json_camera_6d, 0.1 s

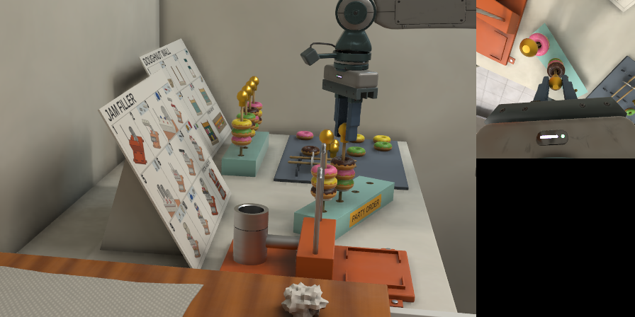R 202 -49 1348, -4 96 27, -45 -25 86, 25. Base. Camera 485, 2 -96 -27
{"arm": {"position": [0.202, -0.049, 1.348], "rotation": [-0.892, 0.088, -0.443, -0.450, -0.253, 0.857], "gripper": 0.025}, "base": [0.000, 0.000, 0.000]}

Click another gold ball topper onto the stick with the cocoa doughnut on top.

{"arm": {"position": [0.200, -0.045, 1.348], "rotation": [-0.893, 0.100, -0.439, -0.450, -0.252, 0.857], "gripper": 0.000}, "base": [0.000, 0.000, 0.000]}
